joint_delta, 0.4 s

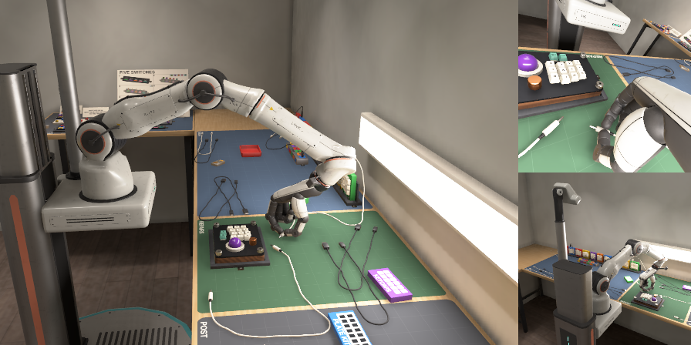R joints 15 59 63 -132 -116 70, 583 -139 -3, -14 -14 -98, -70 71 0, 0, tips 25 53 154, 26 77 156, 9 61 97, -14 57 86, -30 57 78. Torso joints 498. Base. Camera 350 -1356 659, 12 93 -35, 99 -13 1

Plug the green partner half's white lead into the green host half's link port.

R500497500502496503501t502518491i503483490m500502495r499503496l500501496 B500500500
